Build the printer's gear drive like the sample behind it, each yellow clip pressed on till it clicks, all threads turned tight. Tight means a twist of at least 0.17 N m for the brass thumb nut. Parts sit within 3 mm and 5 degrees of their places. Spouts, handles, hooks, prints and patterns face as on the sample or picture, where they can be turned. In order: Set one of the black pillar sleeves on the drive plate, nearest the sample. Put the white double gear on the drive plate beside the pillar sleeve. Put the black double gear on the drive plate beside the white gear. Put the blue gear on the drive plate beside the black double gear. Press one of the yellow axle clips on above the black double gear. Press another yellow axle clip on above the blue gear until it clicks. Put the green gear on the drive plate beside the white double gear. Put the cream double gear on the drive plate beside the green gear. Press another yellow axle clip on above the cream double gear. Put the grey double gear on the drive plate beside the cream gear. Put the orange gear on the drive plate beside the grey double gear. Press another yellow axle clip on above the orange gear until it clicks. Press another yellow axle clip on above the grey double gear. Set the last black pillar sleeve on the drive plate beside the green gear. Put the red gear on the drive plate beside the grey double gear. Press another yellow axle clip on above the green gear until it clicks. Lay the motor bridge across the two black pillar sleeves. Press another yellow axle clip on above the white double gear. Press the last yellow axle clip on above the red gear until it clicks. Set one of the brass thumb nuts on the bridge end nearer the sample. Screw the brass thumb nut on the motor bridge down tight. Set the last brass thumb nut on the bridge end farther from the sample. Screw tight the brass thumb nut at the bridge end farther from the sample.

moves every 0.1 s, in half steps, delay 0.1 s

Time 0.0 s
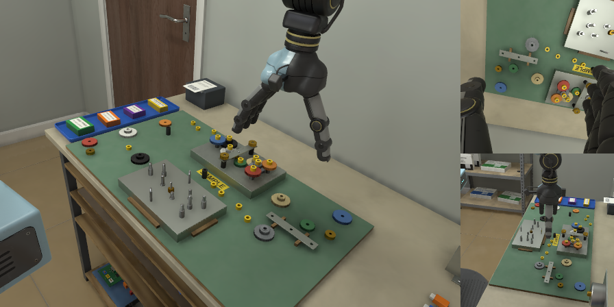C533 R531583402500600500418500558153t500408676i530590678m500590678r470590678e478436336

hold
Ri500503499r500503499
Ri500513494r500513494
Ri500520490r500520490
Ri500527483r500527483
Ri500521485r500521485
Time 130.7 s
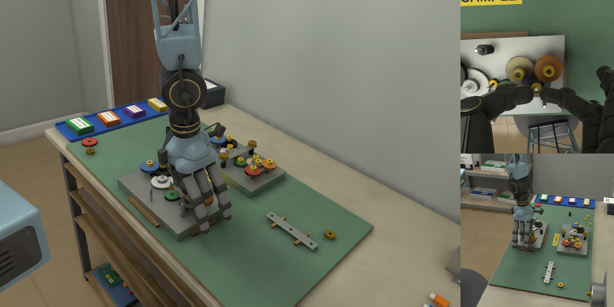C533 R486628402508599507564500423008t500483658i530596676m500514660r470596675e460446380

R502528499i500498501m500472481r500498501
R502530499i500498501r500497501
R502530499
R502528499
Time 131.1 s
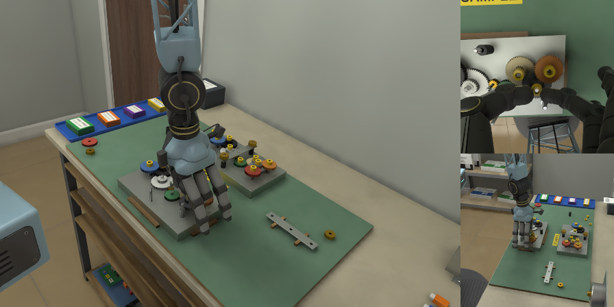C533 R485629402509599507564500423009t500483656i530596675m500514658r470596676e461447380

R502516499
R502506499
R502498499
R502494499
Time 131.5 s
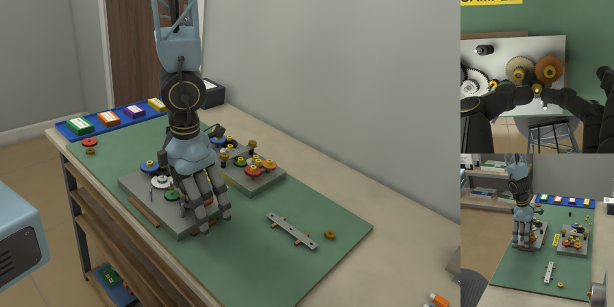C533 R485628402509599507564500423008t500483657i530595676m500514659r470595676e460447380

hold
hold
R502498499
hold
Rt500515490m500478485
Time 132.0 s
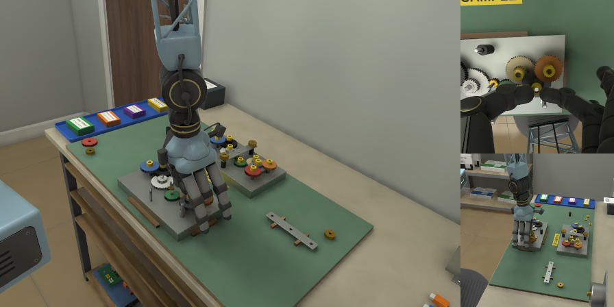C533 R485628402508599507564500423007t500483659i530595676m500513660r470595676e459446380

Rt500505497m500492496
Rt500499500m500501500
R500488500
R499476506t500499500
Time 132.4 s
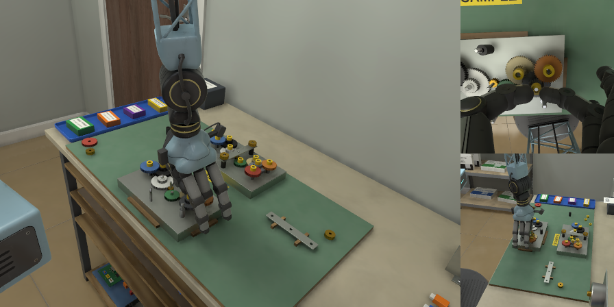C533 R486628402508599507563500423008t500483659i530595676m500513660r470595676e459446380

R492466524t500498500m500502500
R486464548t500496500i500513493m500504500r500513493e433482515
R478470576500500500500i500517491m500504500r500520489e431494526
R475484593t500498499i500517490r500520488e434508541
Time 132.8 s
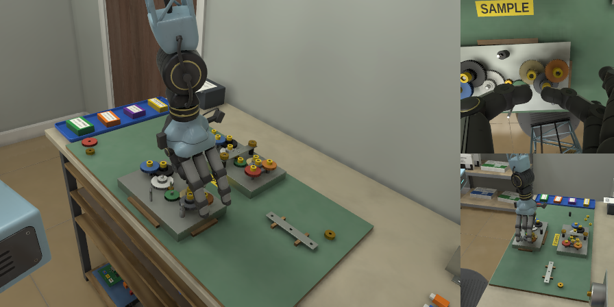C533 R484621409508599507563500423013t500480659i530602673m500516660r470602673e450442381

R471494605i500515490r500516489
R469500606i500513490r500511492
R470502604r500507494
R472504602i500505496
